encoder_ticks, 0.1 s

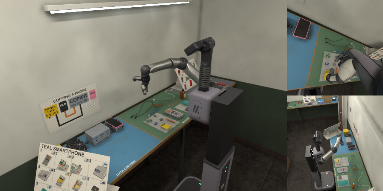R joints 128 -1 76 76 116 92 -71, 431 143 306, -30 22 -93, 74 -56 -38, 15, tips 14 19 90, 14 56 91, 5 37 62, -8 34 55. Torso joints 813. Base. Camera -450 1028 917, 64 -63 -44, -72 -69 -5
3506,2032,2918,2918,3372,3096,1241,15,14,19,90,14,56,91,5,37,62,-8,34,55,813,0,0,2048

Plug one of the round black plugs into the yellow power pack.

3506,2032,2918,2918,3372,3096,1241,16,14,20,90,14,59,91,5,37,62,-8,34,55,813,0,0,2048
